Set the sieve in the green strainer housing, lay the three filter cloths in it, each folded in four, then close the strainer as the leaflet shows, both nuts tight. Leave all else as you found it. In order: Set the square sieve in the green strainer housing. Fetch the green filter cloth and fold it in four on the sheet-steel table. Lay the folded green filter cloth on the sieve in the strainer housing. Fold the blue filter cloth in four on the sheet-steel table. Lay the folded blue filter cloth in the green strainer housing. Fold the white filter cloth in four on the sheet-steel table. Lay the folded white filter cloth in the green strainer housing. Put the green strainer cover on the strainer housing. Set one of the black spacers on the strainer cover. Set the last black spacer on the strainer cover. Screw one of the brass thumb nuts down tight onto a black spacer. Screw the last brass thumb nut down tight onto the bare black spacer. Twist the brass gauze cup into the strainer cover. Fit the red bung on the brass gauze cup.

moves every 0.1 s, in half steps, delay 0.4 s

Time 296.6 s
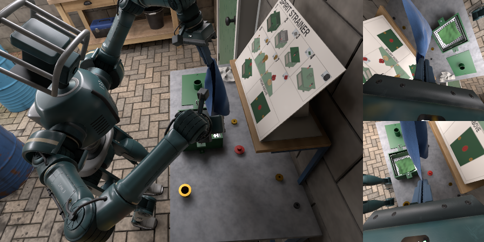C551 R506646350525580555597478488002e434625279 L509621399530595491434527570002e444585458

R509480413469496501500 L499532426493492495500
R514500416472498501500 L505544427492494494500e509506450
R518522423476498500500 L511556430493494495500e512512450
R523546435483500499500 L518566442496496498500e520522450
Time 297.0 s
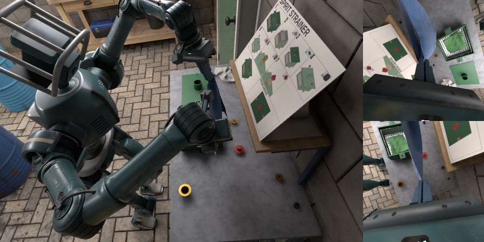C551 R508640333524590537597476494002e432616281 L509627388534593488432534565002e445586453

R526564448492500499500 L523574451e526530456
R529578464 L527582464497500500500e526534466
R527582476 L528584478
R525578489 L526578490
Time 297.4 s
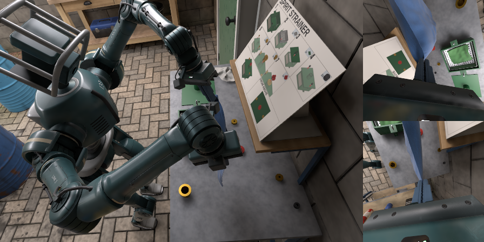C551 R511639313523596515597476502002e432614282 L510638370539591485430540559002e448588442

R524570497 L521570497
R520556501 L517554501
R513540502 L513540502
R506518500 L506520500
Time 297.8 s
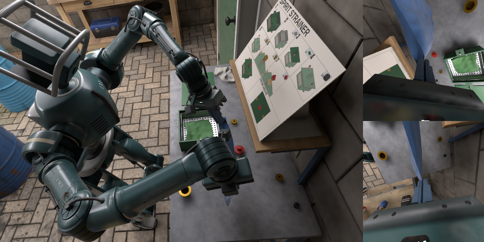C551 R517656304523597511597476503002e434621280 L516655362539591484429541558002e454595434

hold
hold
hold
R500500500
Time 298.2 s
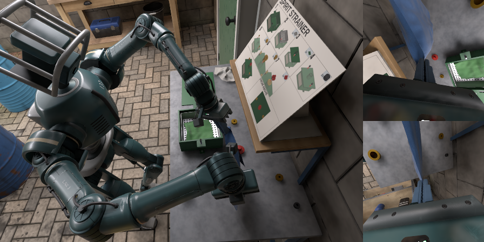C551 R521668304523597511597476503002e436627281 L520668362539591484429541558002e459601432

hold
hold
hold
hold
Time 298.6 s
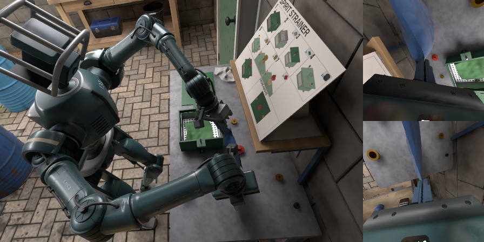C551 R521669304524597511597476503002e436627281 L520669361539591484430541558002e459602432

hold
hold
hold
hold
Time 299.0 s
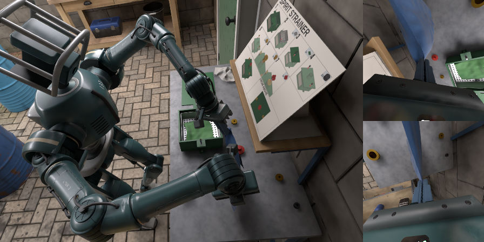C551 R521669304524597511597476503002e436627281 L520669361539591484430541558002e459602432

hold
hold
hold
hold
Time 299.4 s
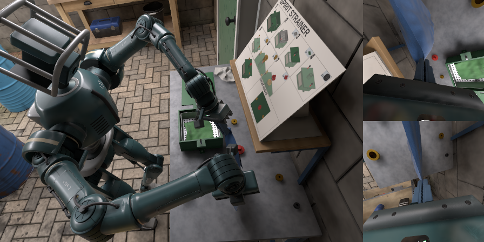C551 R521669304524597511597476503002e436627280 L520669361539591484430541558002e459602432

hold
hold
hold
hold
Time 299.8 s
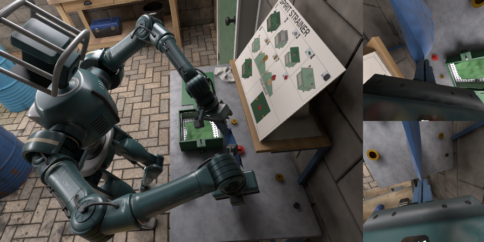C551 R521669304524597511597476503002e436627280 L520669361539591484430541558002e459602432

hold
hold
hold
hold
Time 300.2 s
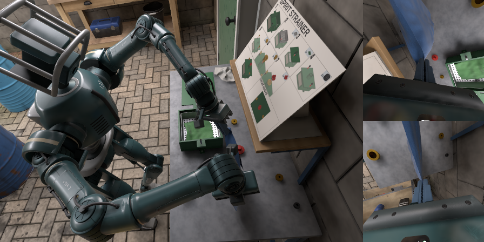C551 R521669304524597511597476503002e436627280 L520669361539591484430541558002e459602432

hold
hold
hold
hold
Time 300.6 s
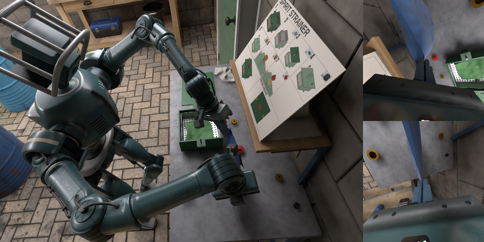C551 R521669304524597511597476503002e436627281 L520669361539591484430541558002e459602432

L498500501495496504500
R497500500501500502500 L498500501489492509500
R496500501 L498500501484488512500e504502517
R496500498501500502500 L496500501479484516500
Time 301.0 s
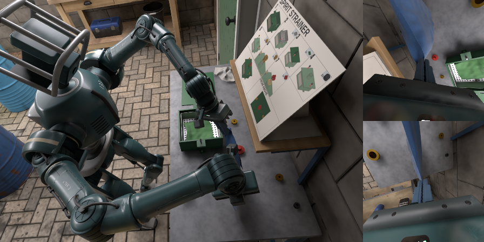C551 R521669304524597511597476503002e436627281 L520669361539591484430541558002e459602432

R494500500503500503500 L494498502478484517500
L494500502478486517500
R496500501501498504500 L496500501480486517500
R494500500 L496500501479484518500
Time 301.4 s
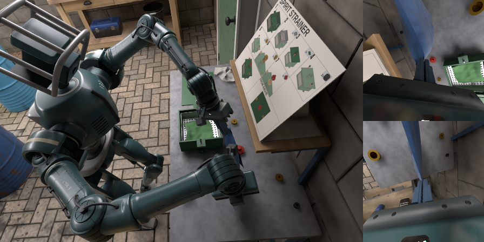C551 R521669304523597512597477503002e436627280 L519669362535591479424541551002e460602435

R496500498501500502500 L497500503478484517500
R496500498503500503500 L494498502478484517500
R494500500 L494500502480484517500
R496500498500500503500 L496500501480484517500
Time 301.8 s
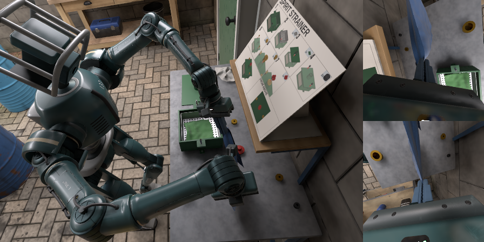C551 R520669304521597513598479503002e436627280 L518669362526591467414538535002e462605441

R495500497501500504500 L496498501478484517500e502510527
R494500500 L495500504478484517500
R496500501501500502500 L495500504479484516500
R496500498501500502500 L496500501480486517500
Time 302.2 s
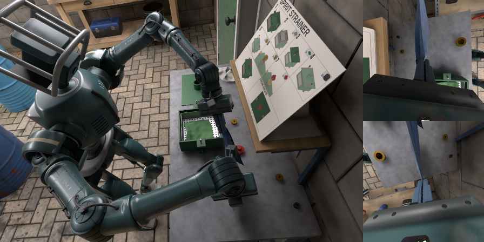C551 R519669304519597515598481503002e436627280 L517669362520587455406530518002e464608448

R496500498501500504500 L494500502480486517500
R496500498501498504500 L494500502478484517500
R496500498 L497498503479486516500
R496500498501500502500 L497498503483488514500
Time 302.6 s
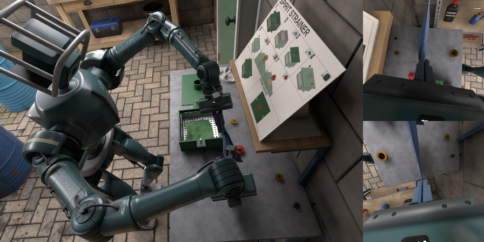C551 R518669304517597516598483503002e436628280 L516669363516580443402520502002e464611454

L496500501488490511500
R497500500501500502500 L498500501491492508500
hold
hold
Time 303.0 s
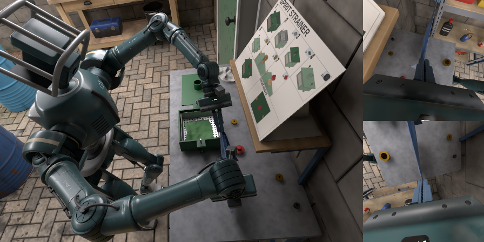C551 R517669303514598517599485504002e436628280 L515669363513573433401508490002e465615461

hold
hold
hold
hold
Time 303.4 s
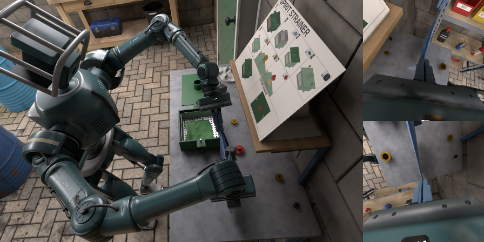C551 R516669303513597518599486503002e436628280 L515669363513567427402500482002e465617464

hold
hold
hold
hold
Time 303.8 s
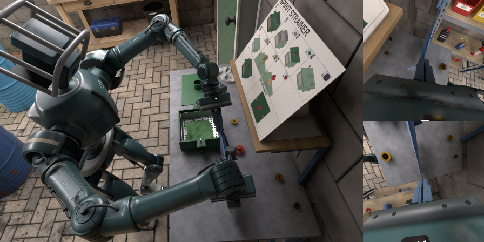C551 R516669303513597518599486503002e436628280 L515669363513568427402500483002e465617463

hold
hold
R509502498 L508502501500494500500
R517504498 L517504501500490500500
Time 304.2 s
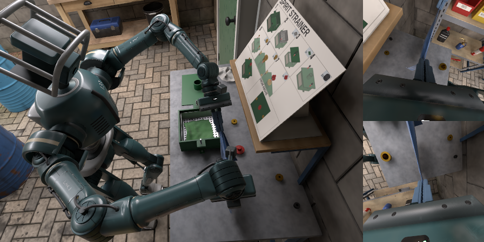C551 R516669303513597518599486503002e436628280 L515669363513568427402500483002e465617463

R518506500 L518504500500484500500
R517504498 L517506498500478500500
R514504498 L513506497500476500500
R513504499 L511506498500476500500
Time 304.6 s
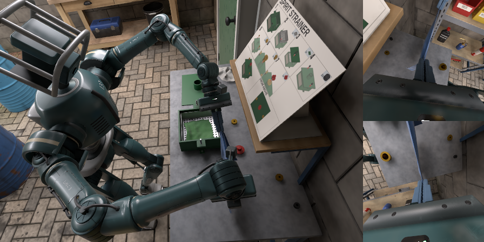C551 R517669303513597518599486503002e437628281 L515669363514567428402500481002e465617463

R511506498 L510506496500478500500
R510506499 L510506496500478500500
R510508499 L509508498501476502500
R509512498 L510512499501478502500
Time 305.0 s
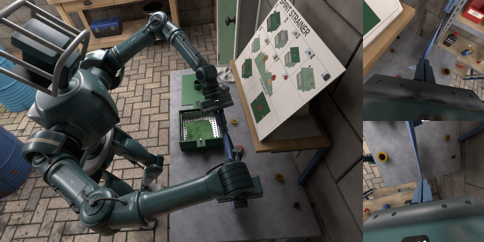C551 R521670303513597518599486503002e440628285 L519670363525567430406500467002e464613460

R507530499 L507530499500484500500
R503548500 L503548500502490499500
R486552499 L484554500
R467546499498500501500 L466548500
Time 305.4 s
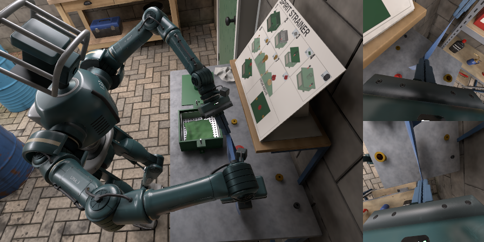C551 R523672303513597518599486503002e442629287 L521671362536567435413499451002e461604453

R466532498 L466532500500502500500
R472522498497500503500e480500477 L474520501503504500500
R479518500e487494485 L479518500503506500500
R479516500497500503500e488500486 L477518498
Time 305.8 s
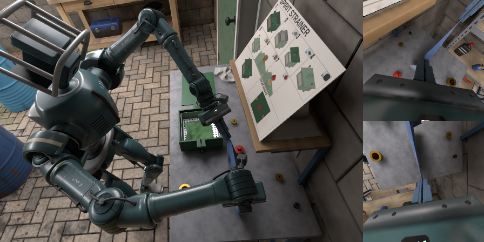C551 R523681303513598518599486503002e441633285 L521680362541567439417500444002e459601444

R477518498497500503500 L477518498503508497500
R476520497497500503500 L477518498509514495500
R477520498495500504500 L477520501512516495500
R479518500495500504500 L479518500512518495500
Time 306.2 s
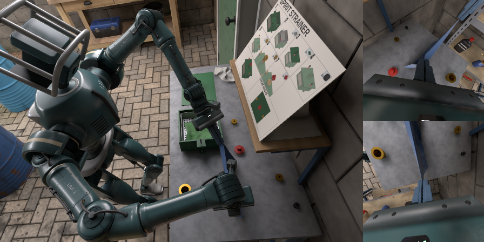C551 R517686303512598516599487504002e437634279 L515685362540568439416501446002e459600442

R482514500495500504500 L482514500510518494500
R484512500495500504500 L484512500512518492500
R486512499 L484512500512516492500
R485512498497500503500 L484514500513516494500
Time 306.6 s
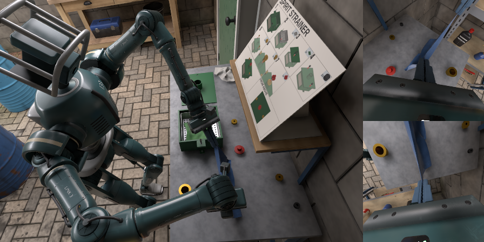C551 R511691302510599513599489504002e434635276 L510690361537570439411506454002e459600440

R485512498495500504500 L486514502513518494500e500502494
R486512499495500504500 L486512502510518494500e502502496
R486512499497500503500 L486512502510520494500e500500497
R486512499497500503500 L484510500513520494500e502502496
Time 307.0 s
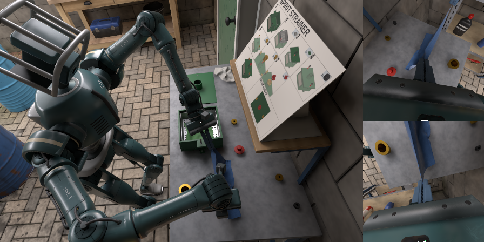C551 R508694302508599510600492504002e432636274 L506693361532574441407514467002e459601440

R485512498497500503500 L484512500513518494500
R486510499497502503500 L486512502512518492500
R486510499494500502500 L484512500513518494500
R485512498494500502500 L484512500513518494500
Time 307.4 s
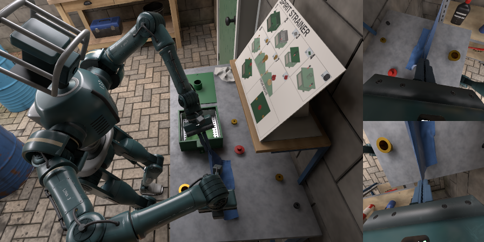C551 R505696302506600508600494504002e431636273 L503696361528577443404521480002e459601439

R483512499497500503500 L484512500512518495500
R483512499497500503500 L483512502512520495500
R483512499497500503500 L483512502512518492500
R480514499497500503500 L480514501512518492500
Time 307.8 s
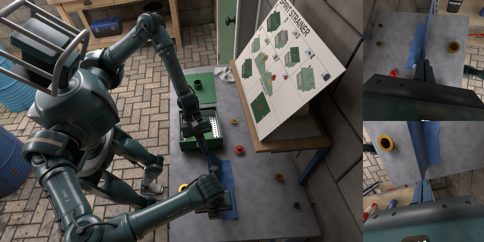C551 R501699302504600505600496504002e430636272 L499699361524582447404527498002e460601437

R477516498497500503500 L477516501512518495500
R475518498497500503500 L477518501512516495500
R475518498497500503500 L474518501509514495500
R476518497 L476516500506508498500
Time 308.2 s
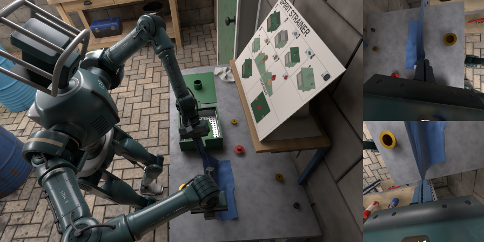C551 R497702302502600503600498504002e428637271 L496702361520585451406531515002e459602435

R480514499 L480512501504504499500
hold
L498502501
hold
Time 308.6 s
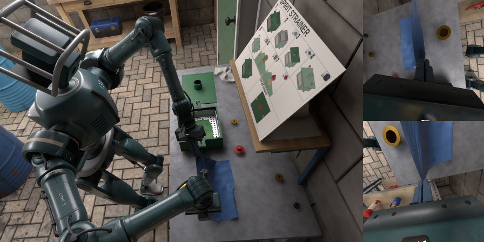C551 R492705302500600501600500504002e426638269 L490705361518588456410533529002e458601431

hold
hold
hold
R508506501 L508504501
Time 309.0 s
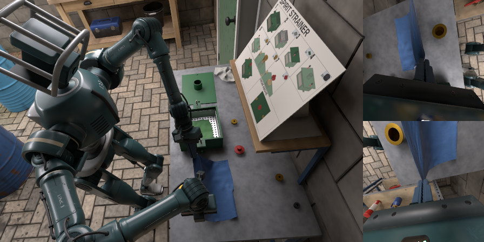C551 R489707302500600501600500504002e424639267 L488707361518589457411533531002e457601428

R518514500500500500500 L518512500503500500500
R527520500503500500500 L528520502507502502500
R533522501504500499500 L533522501511502504500
R530522501503500497500 L530520501514502504500e525544510
R527520500503500497500 L527518500515502502500e523544509
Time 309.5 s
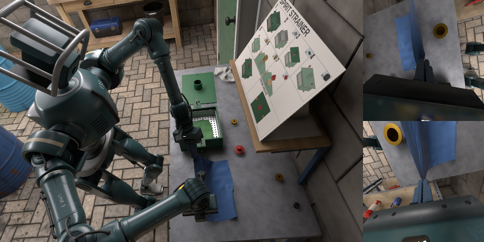C551 R491708302500600501600500504002e425639268 L489708361518589457411533531002e458601428

R523520502 L525518502515502502500e518540500
R521518500502500499500 L524518500515502502500e513536491
R518518500502500499500 L521516500515504502500e511534488
R518516500502500499500 L520516501515504502500e508532485
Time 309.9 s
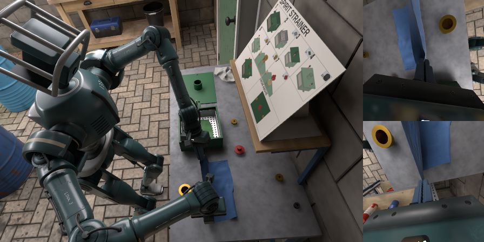C551 R497712302501600503600499503002e429642271 L495712361515592464411528535002e463610430

R520516501502500499500 L520516501515502502500e507532483
R518516503503500500500 L520516501515502502500e505534482
R518518503503500500500 L518518503515502502500e505538482
R518520505503500497500 L518520503515502502500e504540480
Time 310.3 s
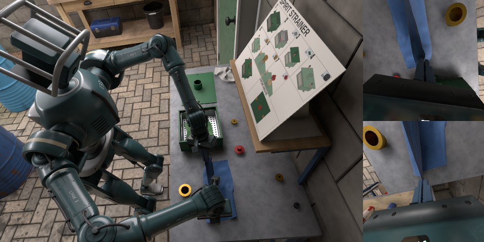C551 R502717302502600505600498503002e432644274 L501716361512596476411521540002e467618429

R518520505503500497500 L521520506514502504500e503540482
R521522506 L521522506514502504500e503546482
R523528509503500500500 L525528507513502502500e503554482
R525534513504500499500 L528532510513502502500e498556483
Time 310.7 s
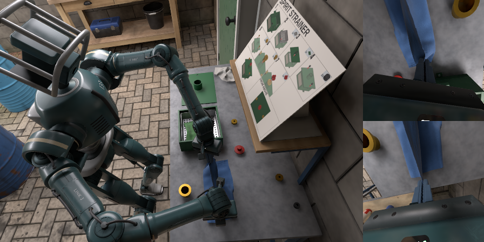C551 R506721303502600507600498503002e435647277 L505720362509599488411513544002e468626426

R526536512506500498500 L526534512508502501500e501556489
R525534510 L526534509
R522532510503500497500 L525534507e498550494
R522528507503500497500 L522530504e495548494
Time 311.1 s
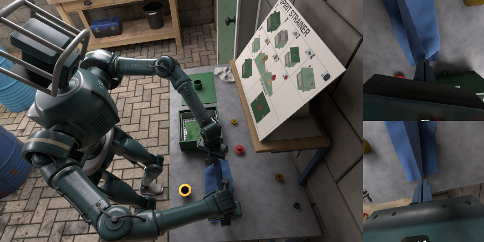C551 R511727305503599510600497503002e439650281 L510726364506600498411506546002e469637421

R514524504 L517524504
R510516502502500499500 L511516501
R506508500
L500502500
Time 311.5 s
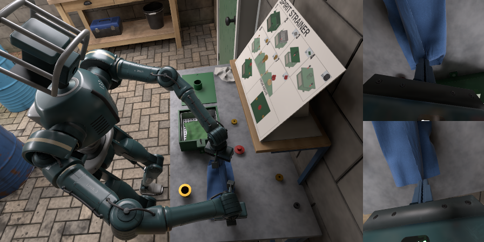C551 R516733307504599512600495503002e443656287 L515733365505600500412505547002e468649419

hold
R500500500
hold
R500494500 L502494499
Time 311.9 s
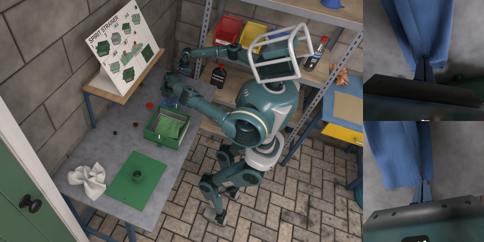C550 R531808593490599489407494536002e604730579 L508807539495600502563505422002e534725471

R502480501501500498500 L499480502
R504466502500500496500 L499466502
R506454501500500496500 L499454502
R509448500502500496500 L501446503
R513448500503498495500 L504446502498500499500
R517450497501498494500 L509448500
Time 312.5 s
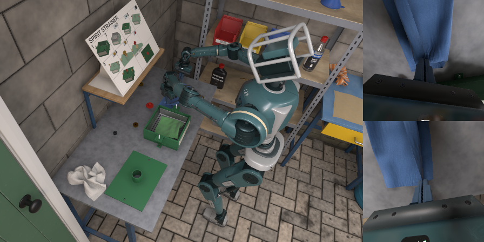C550 R531807593490599489407495536002e605728580 L508806539495600502563505422002e534723471

R520452496500500496500e518462513 L517450497501500498500
R525454494502500496500e525466517 L525450494504500495500
R530456492503500495500e528472516 L529454490505500494500e483454472
R536460491501500494500 L535460488509498491500
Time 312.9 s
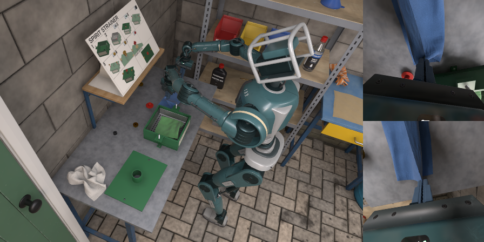C550 R533795593494599491407497536002e607722582 L508794539495600502563505422002e532717470

R539464488501500494500 L539464488510498489500
R543470485 L543470485511498487500
R544474483500500496500 L546474482511498487500
R546480482501500494500 L547478481510500489500
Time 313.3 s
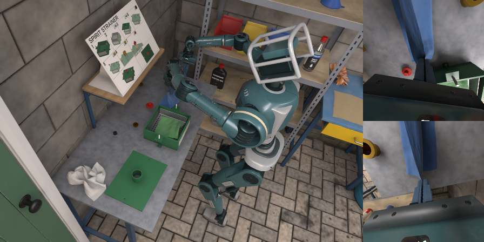C550 R538785592497600492407500536002e612715586 L513784538497600504563505423002e528707465

R549486482501500494500 L550486480510500489500
R546496482501500494500 L546498482509498491500e489486472
R537510487 L538514485505498494500
R529518490502500496500 L526522488502500496500
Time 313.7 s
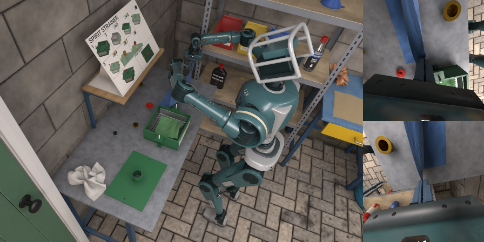C550 R546778589500600493407502536002e621711590 L521777536504599512565506424002e524701456

R519520494 L517522493
R509514495 L511516496501500498500
hold
hold
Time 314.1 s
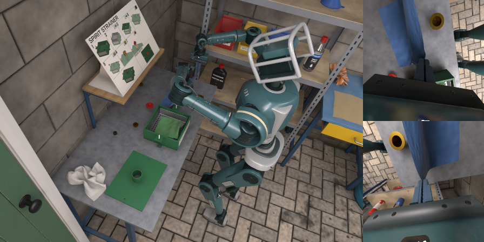C550 R557777585504600494407506536002e629709592 L533776531511597520566507425002e521698450

hold
hold
R505504498 L506504496499498502500
R509508495 L513508491496494503500
